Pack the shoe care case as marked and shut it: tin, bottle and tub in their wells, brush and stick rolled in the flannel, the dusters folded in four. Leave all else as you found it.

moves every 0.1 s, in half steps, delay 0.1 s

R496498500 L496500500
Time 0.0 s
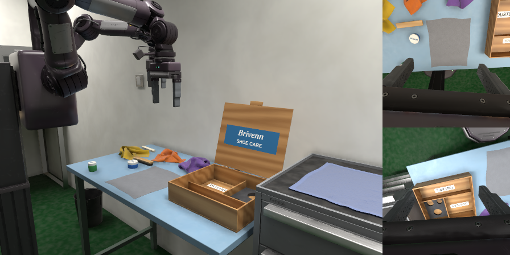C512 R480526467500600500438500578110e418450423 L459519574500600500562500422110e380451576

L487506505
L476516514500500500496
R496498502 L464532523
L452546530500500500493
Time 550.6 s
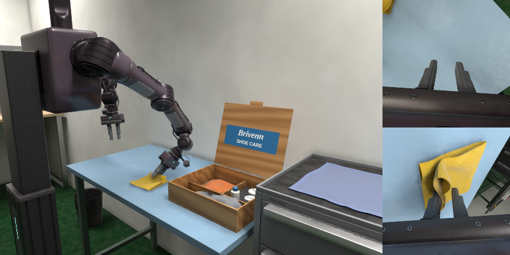C512 R455623553432570479464442427018e471525519 L400588597510599491402511514031e328485618

R504494500
R514488507500500500503
R522480513e499480513
R525476514502500499509e513474506
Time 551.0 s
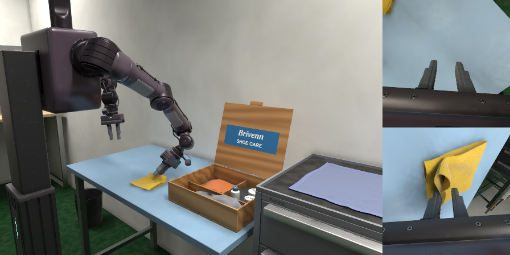C512 R458621556432570478464442427018e470523521 L400588597510599491402511514031e328485618

R525474507508500493500e540470486
R519470505514500486500e569468457 L500498496
R517466504515502483506
R510468503512506482500
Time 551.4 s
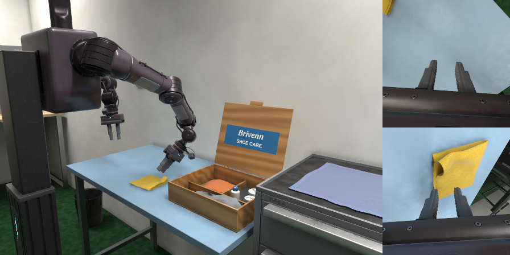C512 R463616558437576484460450423033e479517516 L400588597510599490402511514031e329485618

R503474501507514480504
R497480499499520481500
R494484496495522483505
R494486496495524483500
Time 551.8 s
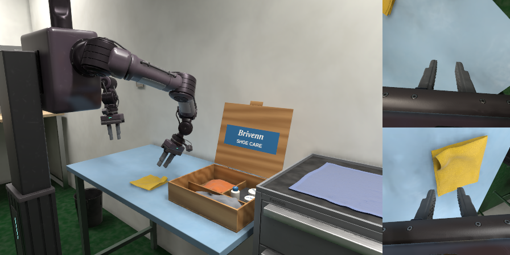C512 R464611559449586493442460429042e493514499 L400588597510599491402511514031e328485618

R495486493495524483504
R494488491495524483500
R492490490495524483505
R488490487493522483500
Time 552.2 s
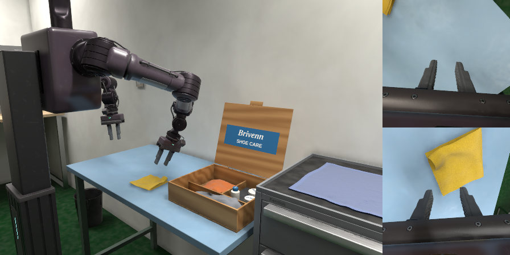C512 R463608558461592499424467444051e496513492 L400588597510599491402511514031e328485618

R485492484492522481504
R484494483494524481500
R481494480496524484504
R480496478495520487500
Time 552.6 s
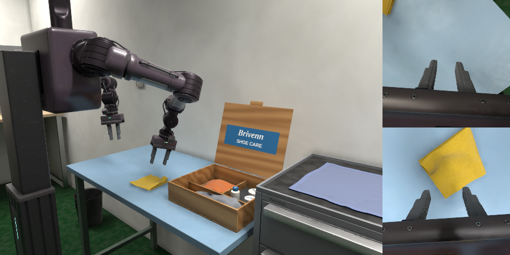C512 R459607555473596500412476460059e497514488 L400588597510599491402511514031e328485618

R484498481495516489500
R488500486496510491500
R492500490498506494500
hold
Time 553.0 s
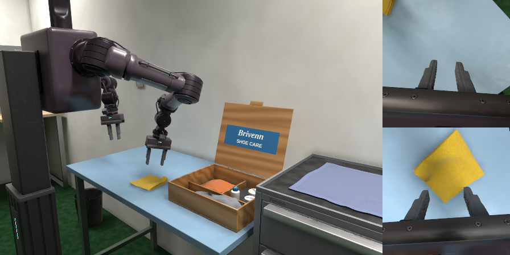C512 R456607552480598500407481469059e497514488 L400588597510599491402511514031e328485618

R498498496
hold
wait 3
R502500499
R502502499
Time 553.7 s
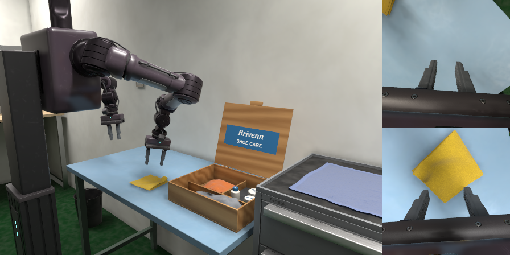C512 R456607552480598500407481469059e497514488 L400588597510599491402511514031e328485618

hold
hold
R499498498
R499500498499502498503
R496504495500504496500
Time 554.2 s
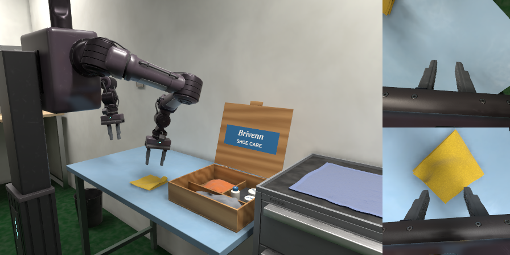C512 R456607552481598499407482470059e497515488 L400588597510599491402511514031e328485618

R490512491501508493504
R487524488499512487500
R483536485498516484503
R484540487499518481500
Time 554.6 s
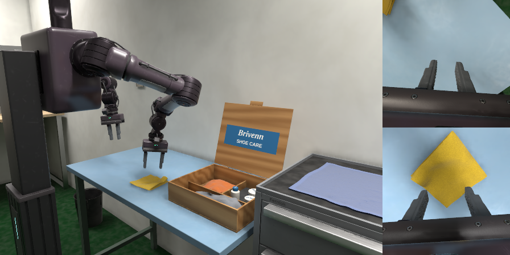C512 R454611550488599500404488476066e496516489 L400588597510599491402511514031e328485618

R487544488499518481500
R490546491499514487500e480522521
R492548490500508494500e484520513
R496536495500506496500e488516507
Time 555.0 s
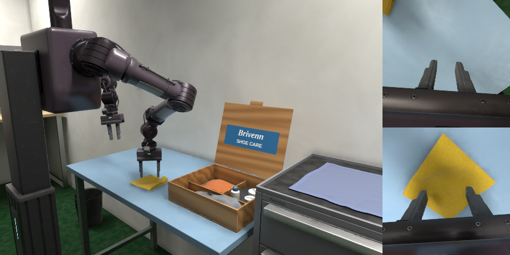C512 R451623548500600500401500489066e491523493 L400588597510599491402511514031e329485618

R496522495
R498508496
hold
hold
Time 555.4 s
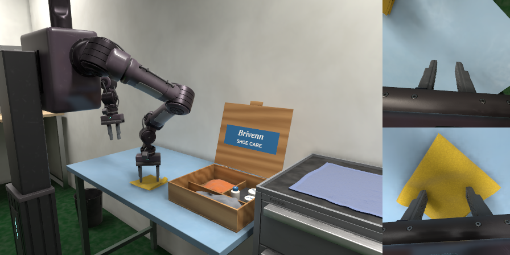C512 R451626548501600500400501490066e490525494 L400588597510599491402511514031e329485618

R501500497
R501502497
R499504498
R499504498
hold
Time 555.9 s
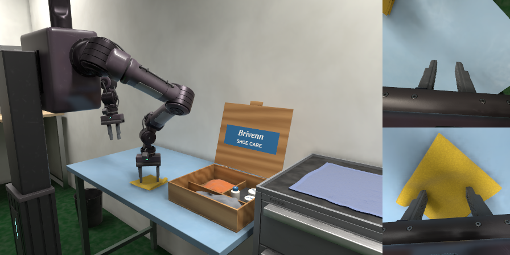C512 R451627548501600500400501490066e490525494 L400588597510599491402511514031e329485618

R499502498
R498504496501498502500
R498504494500490500500
R494504491500482500500
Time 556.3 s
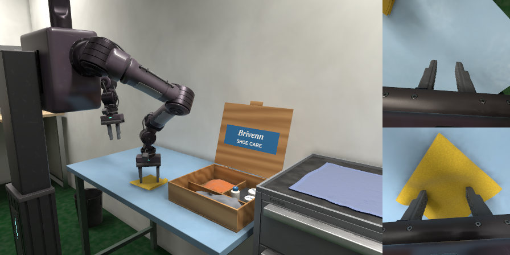C512 R451627548500600500401500489066e490525493 L400588597510599491402511514031e329485618

R491502489500476500500
R488502486500470500500
R488504486500466500500
R488504486500464500500
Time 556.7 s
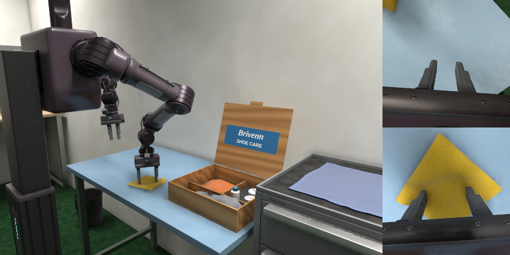C512 R449627546500600500405500469066e490524494 L400588597510599491402511514031e329485618

R487502484500464500500
R487504484500464500500
R488504486500464500500
R487504484500462500500
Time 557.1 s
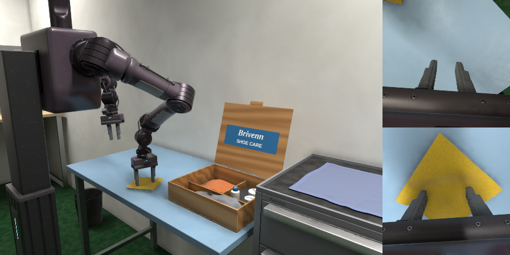C512 R446627544500600501416501445066e491523494 L400588597510599491402511514031e329485618

R487504484499462498500
R489504483499464498500
R489504483500464500500
R487504484500462500500
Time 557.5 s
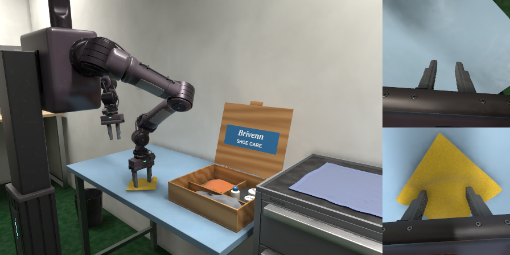C512 R444627542500600501435501424066e491522495 L400588597510599491402511514031e329485618

R487504484500462500500
R487504484500464500500
R487504484499464498500
R487504484499462498500
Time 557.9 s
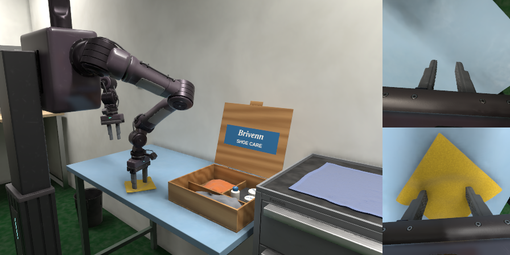C512 R440627539500600501461501408066e491520497 L400588597510599491402511514031e329485618

R487504484500462500500
R488504486500464500500
R489504483500464500500
R489504483500462500500
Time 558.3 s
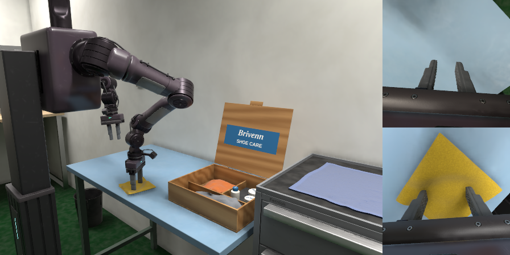C512 R438627536500600501488501401066e491519499 L400588597510599491402511514031e329485618

R487504484502462499500
R487504484502464499500
R487504484500464500500
R490502485500464500500
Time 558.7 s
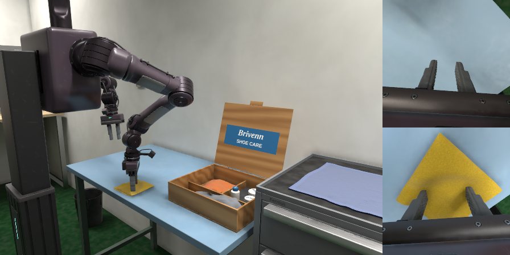C512 R435627534500600501515501401066e490518501 L400588597510599491402511514031e329485618

R490502485500464500500
R488504486502462499500
R488504486502462499500
R487504484500464500500
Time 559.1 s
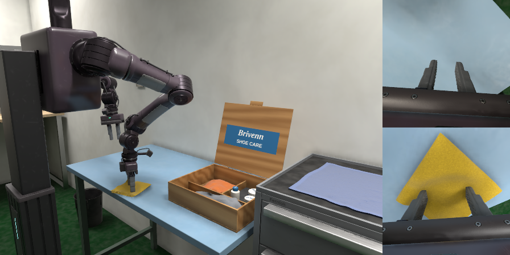C512 R433627532500600501539501408066e490516503 L400588597510599491402511514031e329485618

R488502486500464500500
R488502486500464500500
R488504486502464499500
R488504486502462499500
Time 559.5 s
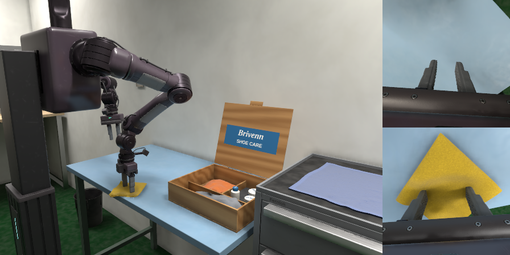C512 R430627529500600501565501424066e488515506 L400588597510599491402511514031e329485618

R488502486500462500500
R488504486500466500500
R490504487501470502500
R490502487501474502500
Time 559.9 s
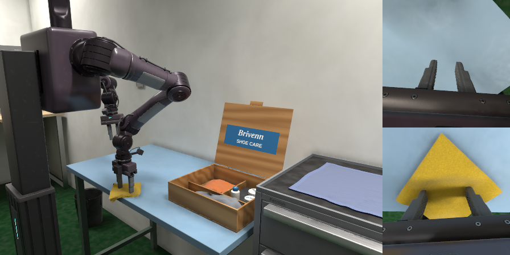C512 R428627527500600501581501441066e487514509 L400588597510599491402511514031e329485618

R493504488500480500500
R495504493500486500500
hold
hold
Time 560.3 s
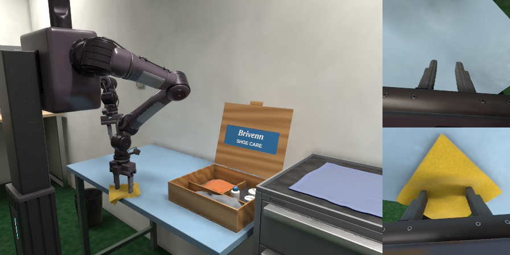C512 R426627526500600501588501452066e486513511 L400588597510599491402511514031e329485618

hold
R498488496500504500500e509504485
R498474494500508500500e517510472
R499460492501514502500
R498450490500518500500
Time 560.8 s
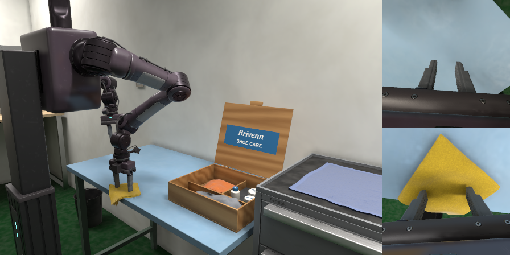C512 R426624525500600501586501449066e488514508 L400588597510599491402511514031e329485618

R497458488503524501500
R494472485506528504500
R496482480507530508500
R498486475510530509503
